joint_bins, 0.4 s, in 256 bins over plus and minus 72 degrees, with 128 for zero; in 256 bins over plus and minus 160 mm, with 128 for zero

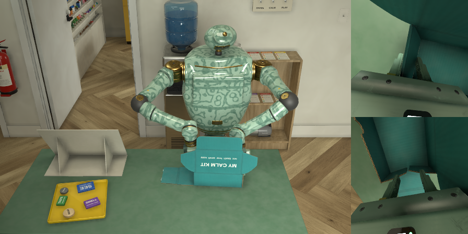R joints 83 37 -99 104 100 -81 4, 441 -127 869, 1 14 -99, 100 -3 1, 51. L joints 93 20 -126 106 70 -73 121, 457 101 822, 37 5 -93, -7 -99 -8, 33. Torso joints 342. Base. Camera 1961 -135 2002, -87 -5 -49, -4 100 -3

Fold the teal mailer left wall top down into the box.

128 128 128 128 128 128 128 116 121 128 131 125 125 115 131 26 129 128 128 128
